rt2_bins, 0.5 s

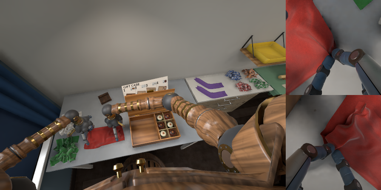R 479 150 48, 0 0 -100, 2 100 0, 0, tips 0 -10 180, 129 0 171, -1 9 180, -129 0 171. L 482 381 48, -1 0 -100, 2 100 0, 0, tips 0 9 180, 115 0 177, 0 -10 180, -116 0 177. Base. Camera 106 -10 1010, 55 -11 -83, -19 -98 0

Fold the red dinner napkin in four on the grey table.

0 150 127 111 128 128 128 255 128 128 128 128 128 128 128 128 128 128 128 128 149 127 111 128 128 128 255 128 128 128 128 128 128 128 128 128 128 128 128 128 128 128
